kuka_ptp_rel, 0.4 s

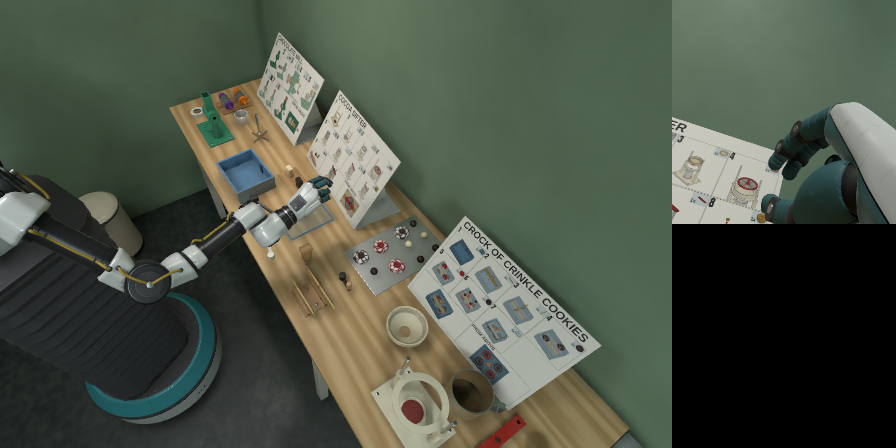R joints 11 41 77 84 12 -30, 595 -555 239, 89 -11 -44, 38 -33 86, 19, tips 15 29 124, 24 64 125, 6 64 126, -10 40 66, -22 39 60. Torso joints 439. Base. Camera -25 -1002 1072, 50 33 -80, 55 -84 0

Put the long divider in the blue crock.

PTP_REL {A1 -8.30, A2 10.18, A3 0.38, A4 -14.28, A5 -18.78, A6 24.14}
GRIP(19.1)
